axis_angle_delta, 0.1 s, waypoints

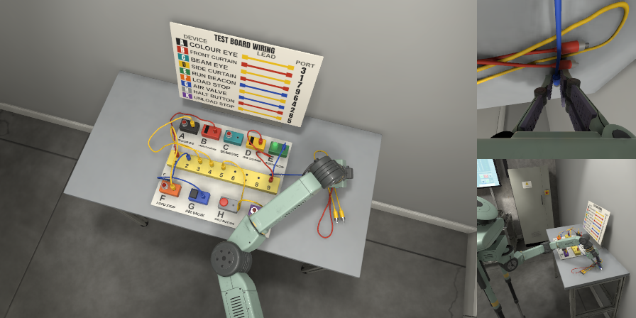R 904 15 883, 41 -31 -86, 87 40 27, 13. Base. Camera 437 179 2020, 31 15 -94, 42 -91 -1

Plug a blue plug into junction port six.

position: -0.4 0.1 1.5; rotation: 0.71 0.51 0.49 0.1; gripper: 0.8
